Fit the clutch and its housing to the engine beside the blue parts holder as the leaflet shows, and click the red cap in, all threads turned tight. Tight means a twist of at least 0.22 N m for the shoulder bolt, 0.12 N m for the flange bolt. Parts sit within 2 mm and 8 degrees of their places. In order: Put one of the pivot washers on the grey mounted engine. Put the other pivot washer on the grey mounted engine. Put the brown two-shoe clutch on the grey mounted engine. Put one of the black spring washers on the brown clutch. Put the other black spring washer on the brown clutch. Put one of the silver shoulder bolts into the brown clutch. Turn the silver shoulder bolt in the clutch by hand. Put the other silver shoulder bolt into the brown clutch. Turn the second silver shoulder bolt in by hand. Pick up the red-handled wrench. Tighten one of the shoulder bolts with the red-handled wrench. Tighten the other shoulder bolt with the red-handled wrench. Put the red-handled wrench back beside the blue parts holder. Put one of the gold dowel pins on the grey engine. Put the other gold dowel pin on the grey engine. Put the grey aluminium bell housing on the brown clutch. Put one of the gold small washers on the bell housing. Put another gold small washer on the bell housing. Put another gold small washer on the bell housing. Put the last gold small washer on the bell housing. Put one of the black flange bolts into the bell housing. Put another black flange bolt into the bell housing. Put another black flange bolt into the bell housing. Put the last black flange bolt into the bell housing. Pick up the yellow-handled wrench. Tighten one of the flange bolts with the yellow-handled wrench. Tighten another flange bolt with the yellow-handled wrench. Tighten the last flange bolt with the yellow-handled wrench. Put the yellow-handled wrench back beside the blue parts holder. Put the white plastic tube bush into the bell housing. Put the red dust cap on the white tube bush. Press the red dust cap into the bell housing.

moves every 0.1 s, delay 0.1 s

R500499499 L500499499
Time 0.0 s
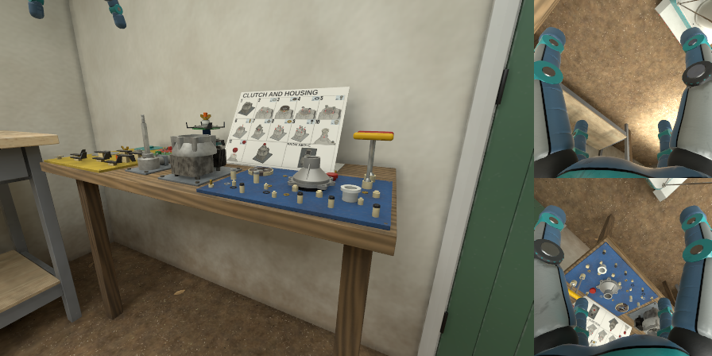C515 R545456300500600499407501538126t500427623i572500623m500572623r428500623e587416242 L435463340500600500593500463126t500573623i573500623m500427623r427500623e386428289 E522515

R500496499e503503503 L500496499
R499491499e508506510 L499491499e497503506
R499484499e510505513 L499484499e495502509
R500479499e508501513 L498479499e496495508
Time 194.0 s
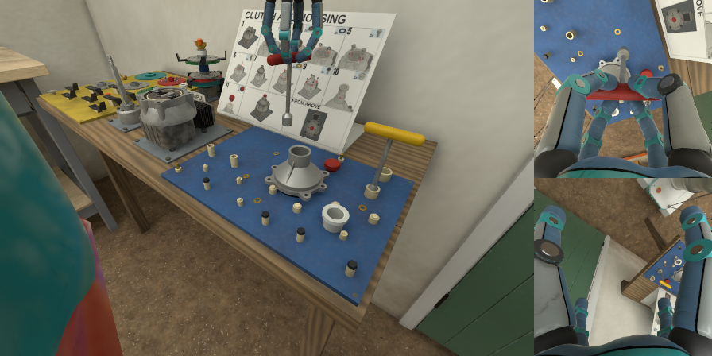C537 R600452233500600499432500573126t500427623i572500623m500572623r428500623e606425166 L508522358501600500525499597018t500516622i517500622m500485623r485500623e435473348 E547537

L442484522500461500500
L445485521500463500500
L450487519500466500500
L458489516500472500500
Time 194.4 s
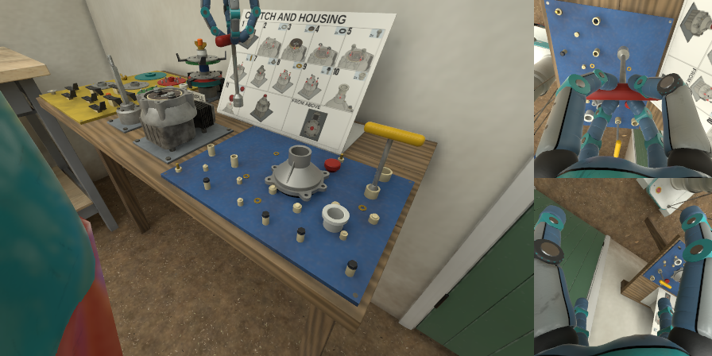C537 R600452233500600499432500573126t500427623i572500623m500572623r428500623e606425166 L484516368500600500468500595018t500516622i517500622m500485623r485500623e415463341 E547537

L466490513500478500500
L470491511500480501500
L469491512500479501500
L461490515500474500500
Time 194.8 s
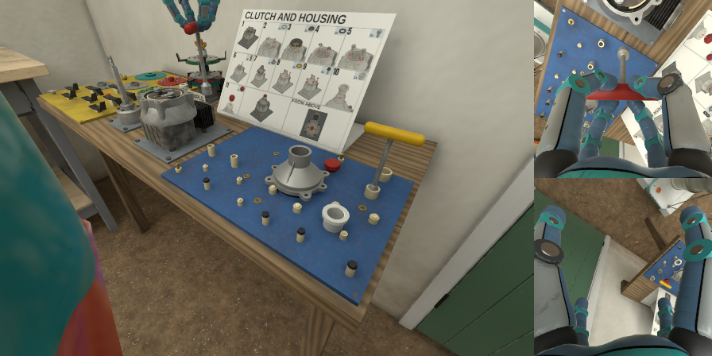C537 R600452233500600499432500573126t500427623i572500623m500572623r428500623e606425166 L468513374500600500436500577018t500516622i517500622m500485623r485500623e406457335 E547537

L454488517500470500500
L454487517501470500500
L460489515501473500500
L471492511500481500500
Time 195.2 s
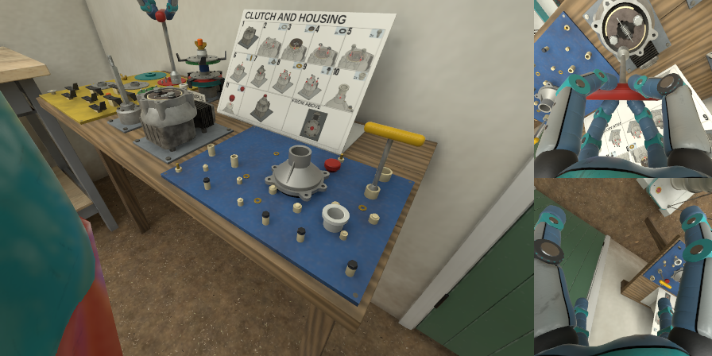C537 R600452233500600499432500573126t500427623i572500623m500572623r428500623e606425166 L450509381500600500410500544018t500516622i517500622m500485623r485500623e400450328 E547537

L482495506500489500500
L491496503500494500500
L495497501500497500500
L498498500500499500500
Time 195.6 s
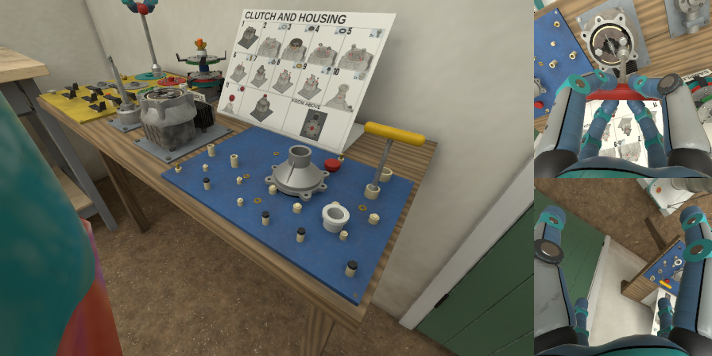C537 R600452233500600499432500573126t500427623i572500623m500572623r428500623e606425166 L441507384500600500403500525018t500516622i517500622m500485623r485500623e398448326 E547537

hold
hold
hold
L498504498500495500500m501526483
L496510496500491500500
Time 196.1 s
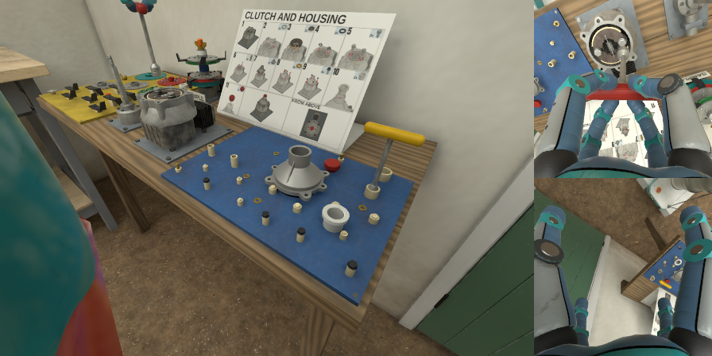C537 R600452233500600499432500573126t500427623i572500623m500572623r428500623e606425166 L441507385500600500403500524018t500516622i517500622m500485623r485500623e398448326 E547537

L496513496500491500500
L497511497500494500500m501526483
L498506498500497500500m501526483
Lm501526483
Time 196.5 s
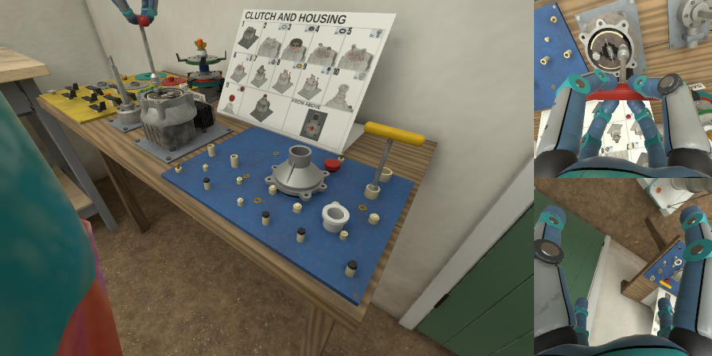C537 R600452233500600499432500573126t500427623i572500623m500572623r428500623e606425166 L439512383500600500401500512018t500516622i517500622m500485623r485500623e397448325 E547537

Lm501526483
Lm501526483
Lm501526483
Lm501526483
Li475501485m501526483
L500499500i475501485m502526483
L500500500501499500500i475501485m502526483
L500501500i475501485m502526483
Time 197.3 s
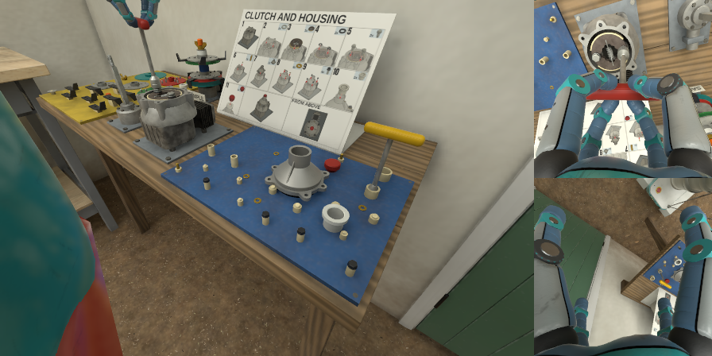C537 R600452233500600499432500573126t500427623i572500623m500572623r428500623e606425166 L439513383500600500401500511018t500516622i517500622m500485623r485500623e397448325 E547537

L499502499500500500500i475501485m502526483
L499504499i475501485m502526483
L499506499i475501485m502526484r524501485
Li475501485m502526484r524501485
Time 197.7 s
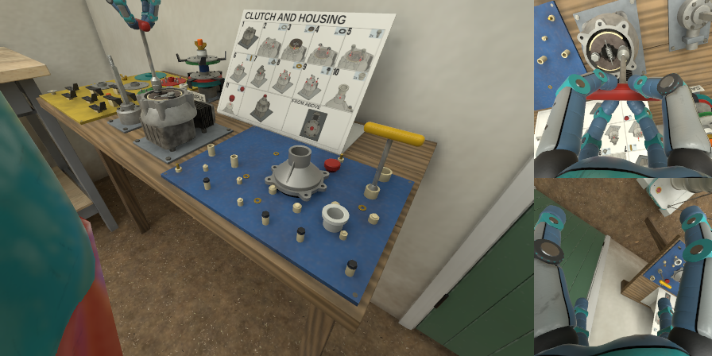C537 R600452233500600499432500573126t500427623i572500623m500572623r428500623e606425166 L439513384500600501401500511018t500516622i517500622m500485623r485500622e397448325 E547537

Li475501485m502526484r524501485
Li475501485m502526484r524501485
Li475501485m502526484r524501485
L500505500i475501485m502526484r524501485
L500501500i475501485m502526483r524501485
L500497500i475501485m502526483r524501485
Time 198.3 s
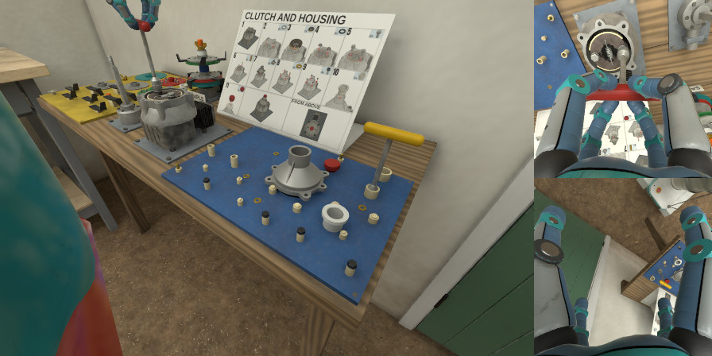C537 R600452233500600499432500573126t500427623i572500623m500572623r428500623e606425166 L439514384500600501401500511018t500516622i517500622m500485623r485500622e397448325 E547537

L499496499i475501485m502526483r524501485
Li475501485m502526483r524501485
Li475501485m502526483r524501485
Li475501485m502526483r524501485
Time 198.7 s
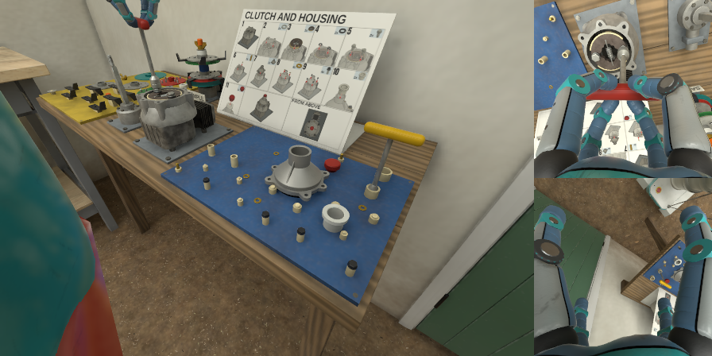C537 R600452233500600499432500573126t500427623i572500623m500572623r428500623e606425166 L439513383500600500401500511018t500516622i517500622m500485623r485500622e397447325 E547537

Li475501485m502526483r524501485
Li475501485m502526483r524501485
L500499500i475501485m502526483r524501485
Li475501485m502526483r524501485
L500500499i475501485m502526483r524501485
L499502499i475501485m502526483r524501485
L499503499i475501485m502526483r524501485
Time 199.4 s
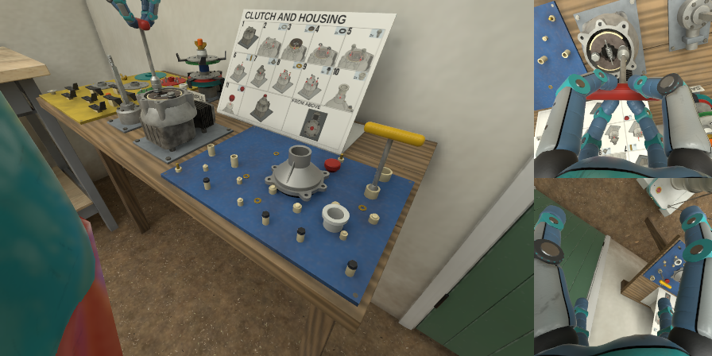C537 R600452233500600499432501573126t500427623i572500623m500572623r428500623e606425166 L439513383500600500401500511018t500516622i517500622m500485623r485500622e397448325 E547537

L500504500i475501485m502526483r524501485
L500503500i475501485m502526483r524501485
Li475501485m502526484r524501485
Li475501485m502526483r524501485
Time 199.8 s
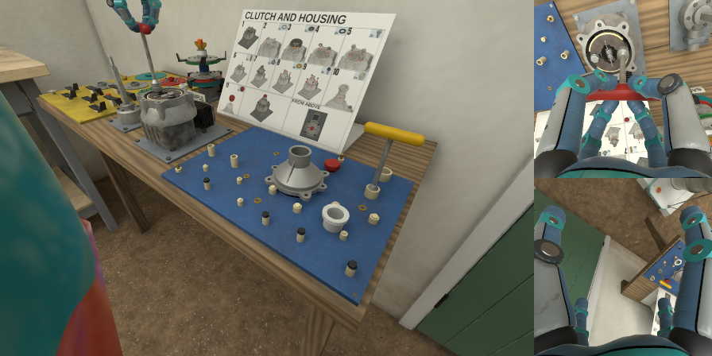C537 R600452233500600499432500573126t500427623i572500623m500572623r428500623e606425166 L439515383500600500401500511018t500516622i517500622m500485623r485500622e397448325 E547537

Li475501485m502526483r524501485
Li475501485m502526483r524501485
L500501499500506499500i475501485m502526484r524501485
L499500499500517500500i475501485m502526484r524501485
L499500500499530500500i475501485m502526483r524501485
L499500500499543500500i475501485m502526483r524501485
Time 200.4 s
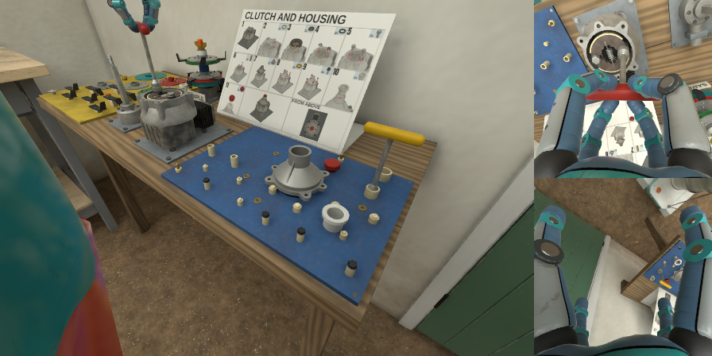C537 R600452233500600499432500573126t500427623i572500623m500572623r428500623e606425166 L439515383500600501402500522018t500516622i517500622m500485623r485500622e397448325 E547537

L499500500500551501500i475501485m502526483r524501485
L499500499500554501500i475501485m502526483r524501485
L499500499499555500500i475501485m502526483r524501485
L499500500499555500500i475501485m502526483r524501485
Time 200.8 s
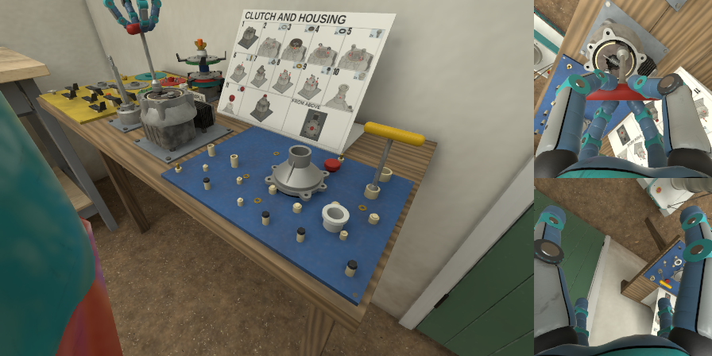C537 R600452233500600499432500573126t500427623i572500623m500572623r428500623e606425166 L439515383500600500439500580018t500516622i517500622m500485623r485500622e397448325 E547537

L499500500500555501500i475501485m502526483r524501485
L500500500500555501500i475501485m503526483r524501485
L500500499499556500500i475501485m503526483r524501485
L499500500499556500500i475501485m503526483r524501485
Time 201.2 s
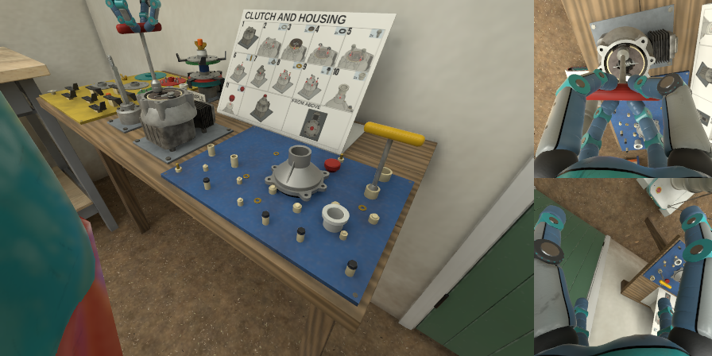C537 R600452233500600499432500573126t500427623i572500623m500572623r428500623e606425166 L439515383500600500516500599018t500516622i517500622m500485623r485500622e397448325 E547537

L499500500500555500500i475501485m503526483r524501485
L500500500500555501500i475501485m503526483r524501485
L500500499499555501500i475501485m503526483r524501485
L500500499499555500500i475501485m503526483r524501485
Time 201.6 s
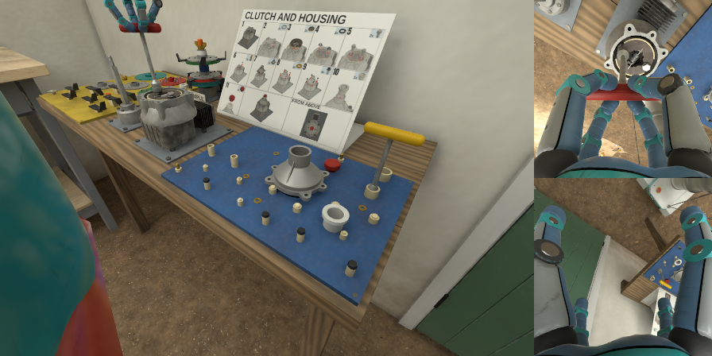C537 R600452233500600499432500573126t500427623i572500623m500572623r428500623e606425166 L439515383500600500583500556018t500516622i517500622m500485623r485500622e397448325 E547537

L499500500499555500500i475501485m503526483r524501485
L499500500500555500500i475501485m503526483r524501485
L500500500500555500500t501483490i475501485m503526483r524501485
L500500499499555501500t501483490i475501485m503526483r524501485
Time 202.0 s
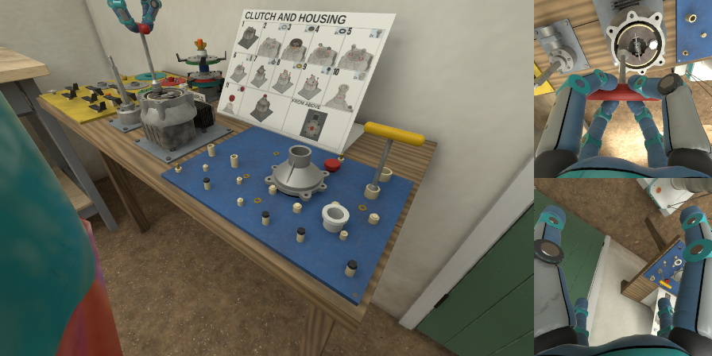C537 R600452233500600499432500573126t500427623i572500623m500572623r428500623e606425166 L439515383500600500598500478018t500516622i517500622m500485623r485500622e397448325 E547537

L500500499499556501500t501483490i475501485m503526483r524501485
L499500500499556501500t501483490i475501485m503526483r524501485
L499500500499555500500t501483490i475501485m503526483r524501485
L500500500499554500500t501483490i475501485m503526483r524501485
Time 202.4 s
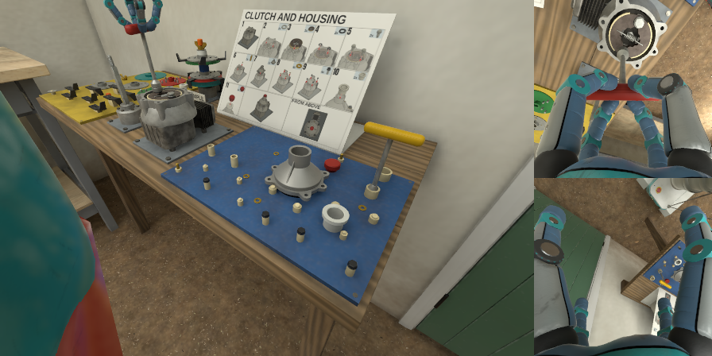C537 R600452233500600499432500573126t500427623i572500623m500572623r428500623e606425166 L439515383500600500550500414018t500516622i517500622m500485623r485500622e397448325 E547537

L500500500500547500500t501483490i475501485m503526483r524501485
L499500499500537501500t501483490i475501485m503526483r524501485
L499500499500522501500t501483490i475501485m503526483r524501485
L499500500500506500500t501483490i475501485m503526483r524501485
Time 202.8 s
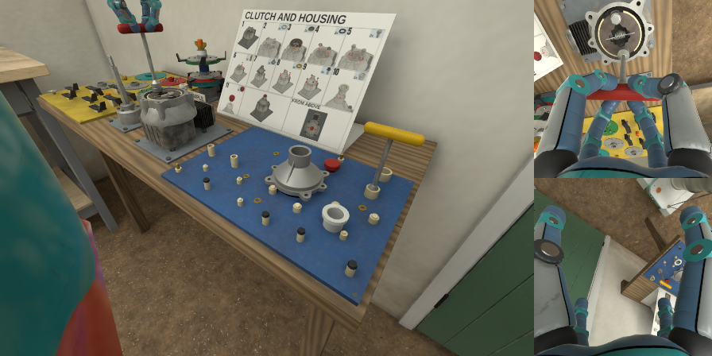C537 R600452233500600499432500573126t500427623i572500623m500572623r428500623e606425166 L439515383500600501484500401018t500516622i517500622m500485623r485500622e397447325 E547537

L500498500500497500500t501483490i475501485m503526483r524501485
L499495500500496500500t501483490i475501485m503526483r524501485
L500493500500489500500t501483490i475501485m503526483r524501485
L500493499500476500500t501483490i475501485m503526483r524501485
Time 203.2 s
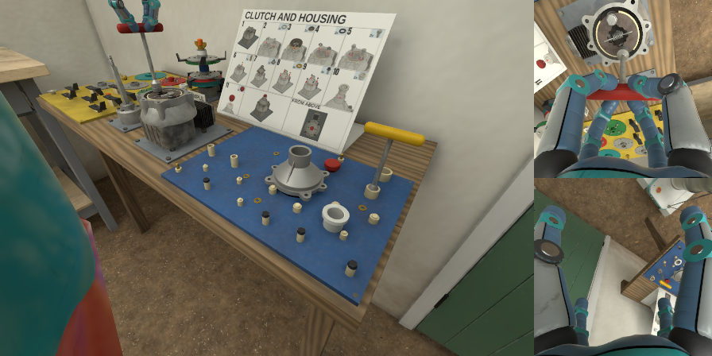C537 R600452233500600499432501573126t500427623i572500623m500572623r428500623e606425166 L439515383500600500481500402018t500516622i517500622m500485623r485500622e397447325 E547537

L500496499500462499500t501483490i475501485m503526483r524501485
L499498500501452499500t501483490i475501484m503526483r524501485
L499498500501446500500t501483490i475501484m503526483r524501485
L500498499501444500500t501483490i475501484m503526483r524501485
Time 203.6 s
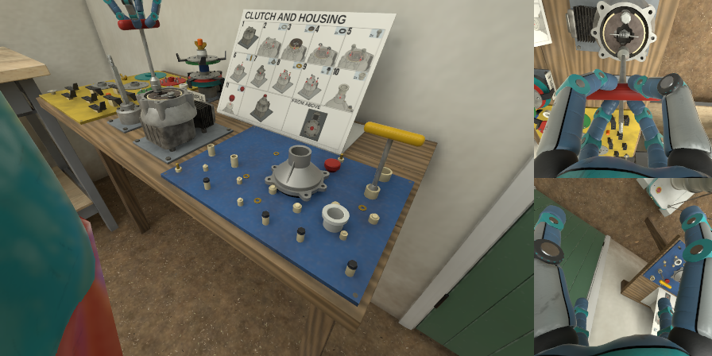C537 R600452233500600499432500573126t500427623i572500623m500572623r428500623e606425166 L439513383500600500531500405018t500516622i517500622m500485623r485500622e397447325 E547537

L500498499501444499500t501483490i475501484m503526483r524501485
L500498499501445499500t501483490i475501484m503526483r524501485
L499498500501445499500t501483490i475501484m503526483r524501485
L499499500500444499500t501483490i475501484m503526483r524501485
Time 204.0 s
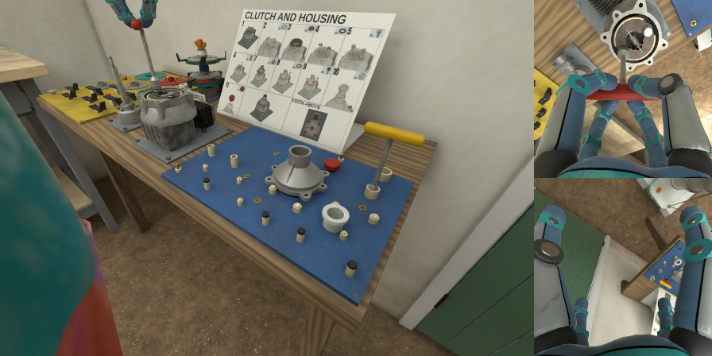C537 R600452233500600499432500573126t500427623i572500623m500572623r428500623e606425166 L439513383500600500591500458018t500516622i517500622m500485623r485500622e397447325 E547537

L500499499500444499500t501483490i475501484m503526483r524501485
L500498499501445500500t501483490i475501484m503526483r524501485
L500498499501445500500t501483490i475501484m503526483r524501485
L500498499501444499500t501483490i475501484m503526483r524501485
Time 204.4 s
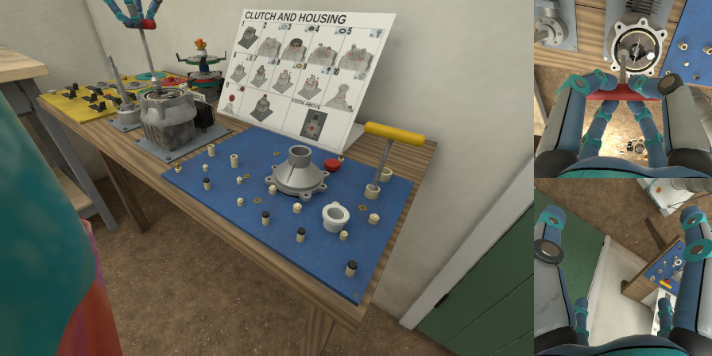C537 R600452233500600499432501573126t500427623i572500623m500572623r428500623e606425166 L439513383500600500593500538018t500516622i517500622m500485623r485500622e397447325 E547537

L500499500501444499500t501483490i475501484m503526483r524501485
L500498500501444500500t501483490i475501484m503526483r524501485
L500498499500444500500t501483490i475501484m503526483r524501485
L499499499500445499500t501483490i475501484m503526483r524501485
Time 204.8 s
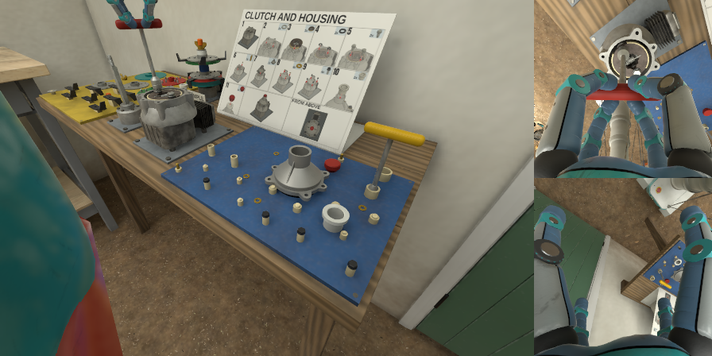C537 R600452233500600499432500573126t500427623i572500623m500572623r428500623e606425166 L439513383500600500535500594018t500516622i517500622m500485623r485500622e397447325 E547537

L499499499501445499500t501483490i475501484m503526483r524501485e498503501
L500498500501444500500t501483490i475501484m503526483r524501485
L501498499501446500500t501483490i475501484m503526483r524501485
L499499499500459500500t501483490i475501484m503526483r524501485
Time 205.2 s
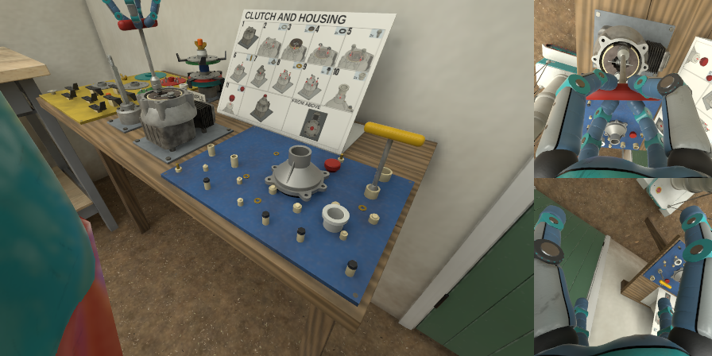C537 R600452233500600499432500573126t500427623i572500623m500572623r428500623e606425166 L439513383500600500458500591018t500516622i517500622m500485623r485500622e397448325 E547537

L499498499500476500500t501483490i475501484m503526483r524501485
L500498499500489500500t501483490i475501484m503526483r524501485
Lt501483490i475501484m503526483r524501485
Lt501483490i475501484m503526483r524502485
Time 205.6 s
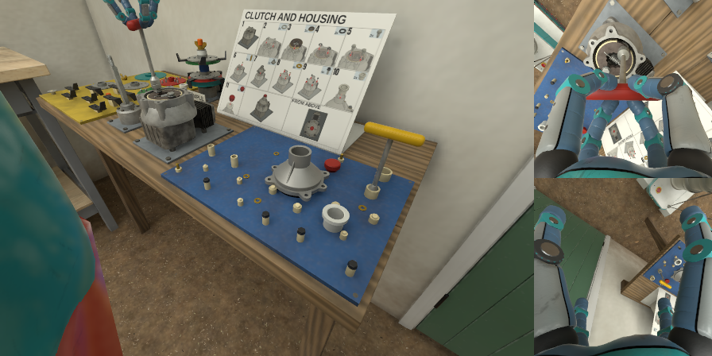C537 R600452233500600499432500573126t500427623i572500623m500572623r428500623e606425166 L439513383500600500425500566018t500516622i517500622m500485623r485500622e397448325 E547537

Lt501483490i475501484m503526483r524502485
Lt501483490i475501484m503526483r524502485
L499499500t501483490i475501484m503526483r524502485
L500500500t501483490i475501484m503526483r523502485
L500501500t501483490i475502484m503526483r523502485
L500503500t501483490i475502484m503526483r523502485
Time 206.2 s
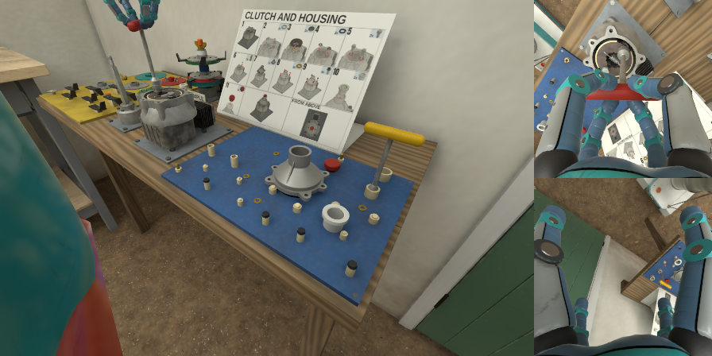C537 R600452233500600499432500573126t500427623i572500623m500572623r428500623e606425166 L439514383500600500425500566018t500516622i517500622m500485623r485500622e397448325 E547537

L499504499t501483490i475502484m503526483r523502485
L499503499t501483490i475502485m503526483r523502486
Lt501483490i475502485m503526483r523502486
Lt501483490i475502485m503526483r523502486
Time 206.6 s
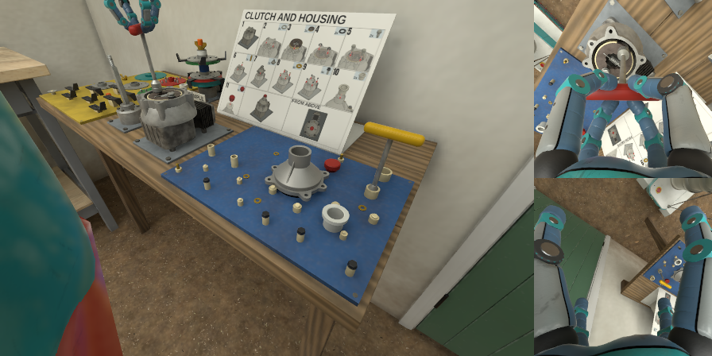C537 R600452233500600499432500573126t500427623i572500623m500572623r428500623e606425166 L439515383500600500425500566018t500516622i517500622m500485623r485500622e397448325 E547537

Lt501483490i475502485m503526483r523502486
Lt501483490i475502485m503526483r523502486
L500500500500506499500t501483490i475502485m503526483r523502486
L500500500500516500500t501483490i475502485m503526483r523502486
L499500500500529500500t501483490i475502485m503526483r523502486
L499500500500542500500t501483490i475502485m504526483r523502486
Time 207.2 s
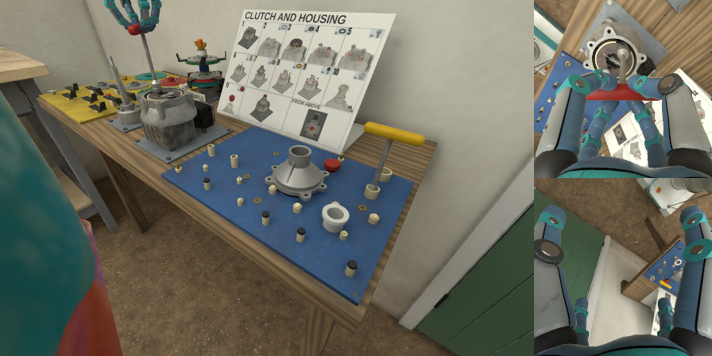C537 R600452233500600499432500573126t500427623i572500623m500572623r428500623e606425166 L439515383500600500432500573018t500516622i517500622m500485623r485500622e397448325 E547537

L499500500499550500500t501483490i475502485m504526483r523502486
L499500500499553501500t501483490i475502485m504526483r523502486
L499500500500554501500t501483490i475502485m504526483r523502486
L499499500500554500500t501483490i475502485m504526483r523502486
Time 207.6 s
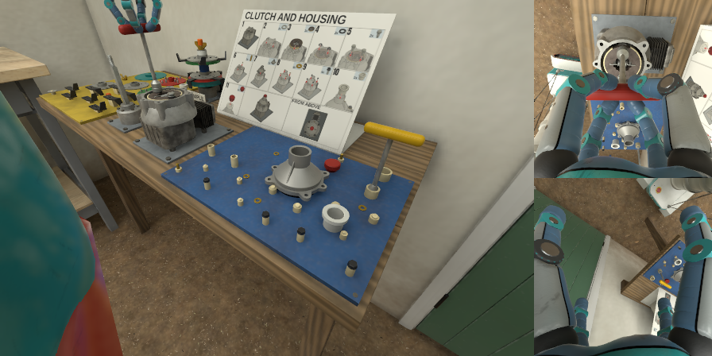C537 R600452233500600499432500573126t500427623i572500623m500572623r428500623e606425166 L439515384500600500494500600018t500516622i517500622m500485623r485500622e397448325 E547537

L499499500499553500500t501483490i475502485m504526483r523502486
L500499500499553500500t501482490i474502484m504526483r523502486
L500499500500554500500t501482490i474502484m504526483r523502486
L500499499500554500500t501482490i474502484m504526483r523502486
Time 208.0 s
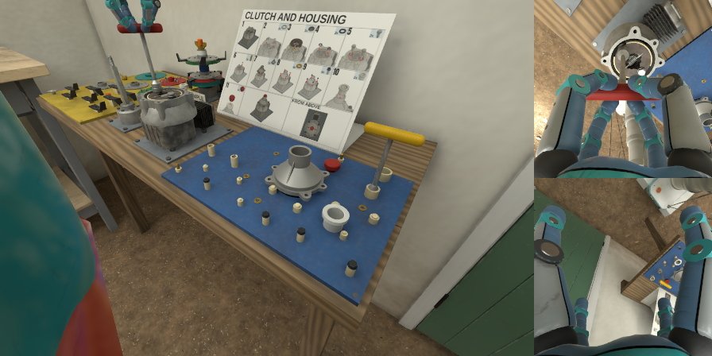C537 R600452233500600499432500573126t500427623i572500623m500572623r428500623e606425166 L439515384500600499566501575018t500516622i517500622m500485623r485500622e397448325 E547537

L500499499500554501500t501482490i474502484m504526483r523502486
L500499500500554501500t501482490i474502484m504526483r523502486
L500499500499547500500t501482490i475502484m504526483r523502486
L500499500499537500500t501482490i475502485m504527483r523502487
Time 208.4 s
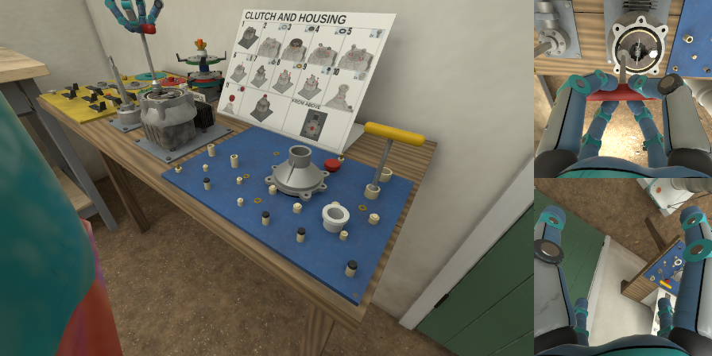C537 R600452233500600499432500573126t500427623i572500623m500572623r428500623e606425166 L439515384500600500600500506019t500516622i516500622m500484623r485500622e397448325 E547537

L499499500500524500500t501482490i475502485m504527483r523502486
L499499499500511500500t501482490i475502485m504527483r523502486
Lt501482490i476502485m504527483r523502486
L500499500i476502484m504527482r523502486
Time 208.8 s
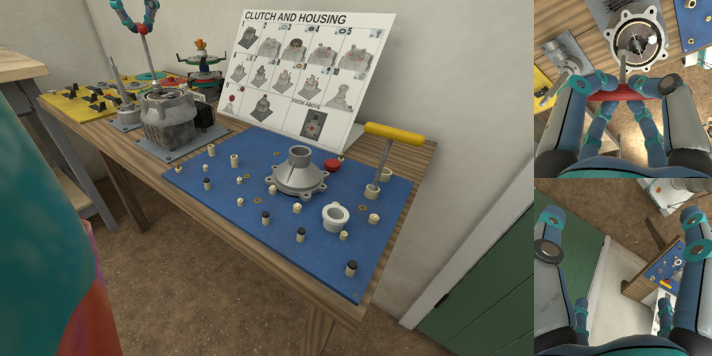C537 R600452233500600499432500573126t500427623i572500623m500572623r428500623e606425166 L439515384500600500595500470019t500516622i516500622m500484623r485500622e397448325 E547537

Li476502484m504527482r523502486
L500499500500497500500i476502484m504527482r523502486
L500499500500488500500i476502485m504527482r523502486
L500497500501486500500i476502485m504527482r523502486
L499494499501492500500t501482490i476502485m504526483r523502486
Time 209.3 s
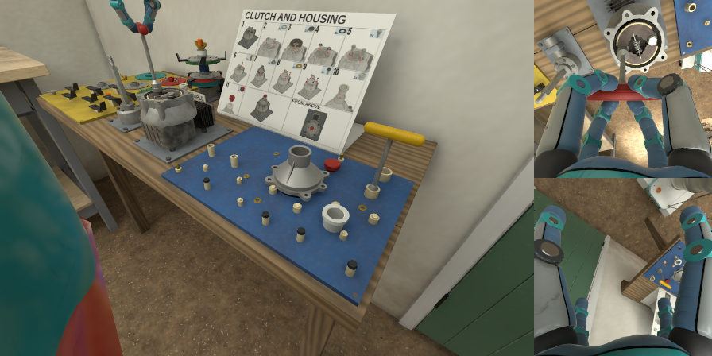C537 R600452233500600499432500573126t500427623i572500623m500572623r428500623e606425166 L439515384500600499598500478018t500516622i516500622m500484623r485500622e397448325 E547537

L500491499500495500500t501482490i476502485m504526483r523502486
L501491499500491500500t501482490i476502485m504526483r523502486
L502494498500481500500t501482490i476502485m504526483r523502486
L504495497501469499500t501482490i476502485m503527483r523502486
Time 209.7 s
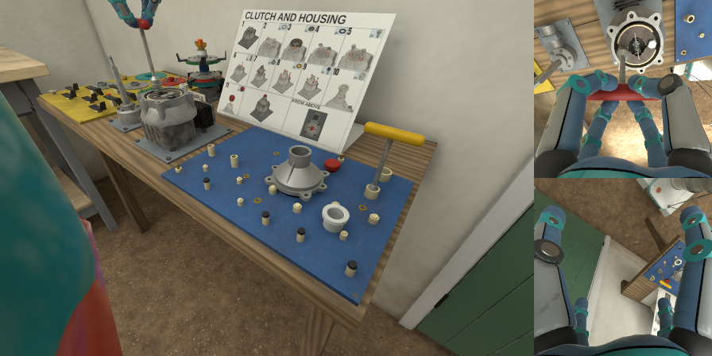C537 R600452233500600499432500573126t500427623i572500623m500572623r428500623e606425166 L439513383500600500600500491018t500516622i516500622m500484623r485500623e397448325 E547537

L506495496501458499500t501482490i476502485m503527483r523502486
L508494495500450499500t501482490i476502485m503527483r523502486
L509495494500445500500t501482490i476501486m503527483r523502486
L509496494501444500500t501482490i476501486m503527483r523502486
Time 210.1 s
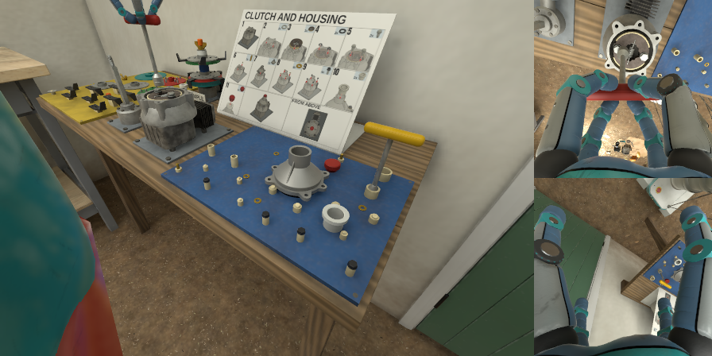C537 R600452233500600499432500573126t500427623i572500623m500572623r428500623e606425166 L442511382500600500588500547018t500516622i516500622m500484623r485500623e397448325 E547537

L509495495501444499500t501482490i476501485m503527483r523502486
L508495495501445499500t501482490i476501485m504526483r523502486
L508496494500446499500t501482490i476501485m504526483r523502486
L509496494500445499500t501482490i476501485m504526483r523501486
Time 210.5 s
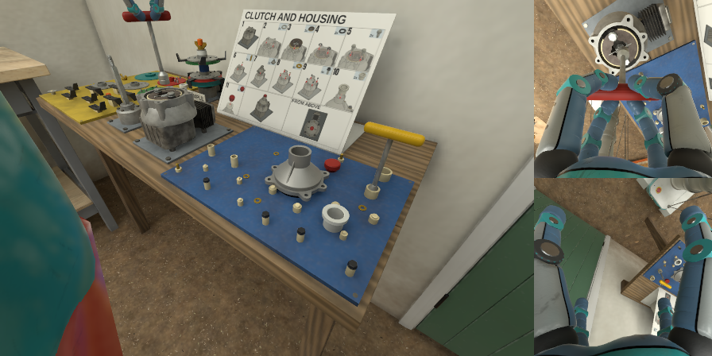C537 R600452233500600499432500573126t500427623i572500623m500572623r428500623e606425166 L446510380500600500525500597018t500516622i516500622m500484623r485500623e398448325 E547537

L509496494500444500500t501482490i476501485m504527483r523501486
L509495495501444500500t501482490i476501485m504527483r523501486
L508496495501448500500t501482490i476501485m504526483r523501486
L507496495500455499500t501482490i476501485m504526483r523501486
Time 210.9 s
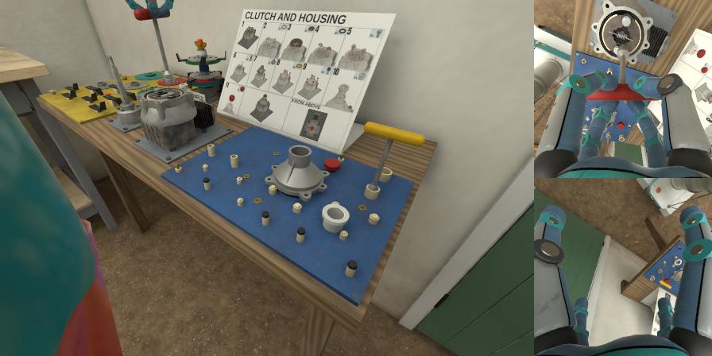C537 R600452233500600499432501573126t500427623i572500623m500572623r428500623e606425166 L450509378500600500447500585018t500516622i516500622m500484623r485500623e398448326 E547537

L505497496500466499500t501482490i476501485m504527483r523501486
L503497498500477500500t501482490i476501485m504527483r523501486
L502498499500487500500t501482490i476501485m504527483r523501486
L501498499500493500500t501482490i476501485m504526483r523501486
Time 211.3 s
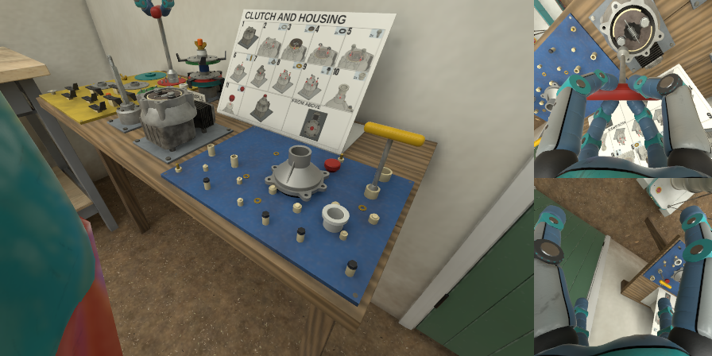C537 R600452233500600499432500573126t500427623i572500623m500572623r428500623e606425166 L452508376500600500412500547018t500516622i516500622m500484623r485500623e399449327 E547537

Lt501482490i476501485m504526483r523501486
L500498499500499500500t501482490i476501485m504527483r523501486
Lt501482490i476501485m504527483r523501486
Lt501482490i476501485m504527483r523501486
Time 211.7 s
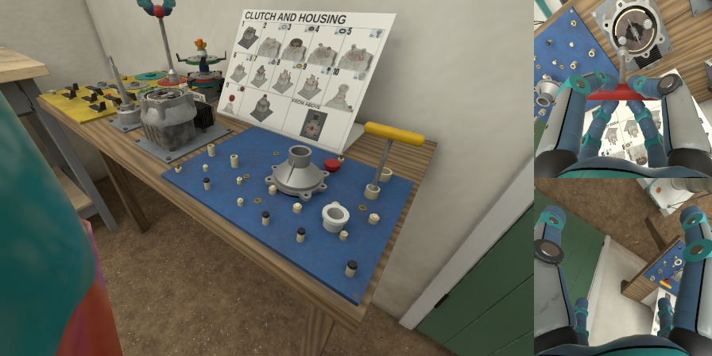C537 R600452233500600499432500573126t500427623i572500623m500572623r428500623e606425166 L453508376500600500409500541018t500516622i516500622m500484623r485500623e399449327 E547537

Lt501482490i476501485m504527483r523501486
L498499499500503500500t501482490i476501485m504527483r523501486
L497501498500509500500t501482490i476501485m504527483r523501486
L495504497500516500500t501482490i476501485m504527483r523501486
L493506496500523500500t501482490i476501485m504527483r523501486
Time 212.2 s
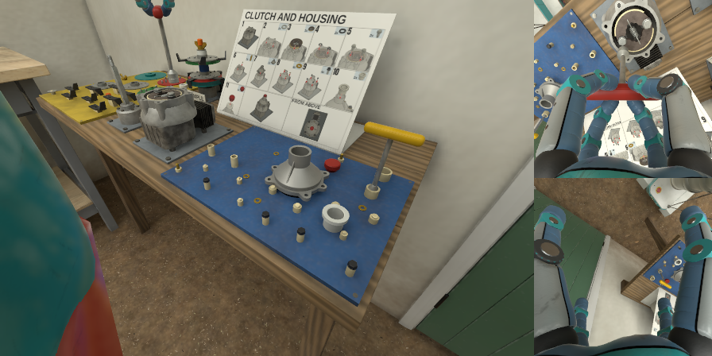C537 R600452233500600499432500573126t500427623i572500623m500572623r428500623e606425166 L452508376500600500411500546018t500516622i516500622m500484623r485500623e398449327 E547537

L493507497500523500500t501482490i476501485m504527483r523501486
L495508497500516500500t501482490i476501485m504527483r523501486
L497506498500508500500t501482490i476501485m504527483r523501486
Lt501482490i476501485m504527483r523501486
